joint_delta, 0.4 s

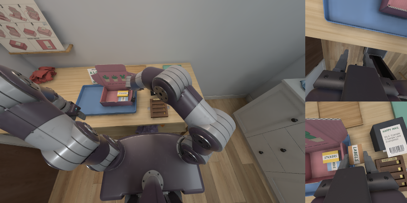R joints -41 11 46 77 -49 30 82, 483 73 930, 55 -2 -84, -2 -100 0, 44. L joints 48 2 24 115 0 38 -48, 268 419 939, 1 1 -100, 0 -100 -1, 47. Torso joints 642. Base. Camera 9 -2 1503, 52 -3 -85, -6 -100 0

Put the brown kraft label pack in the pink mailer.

R376652494306411595655497 L500500500500501500499500
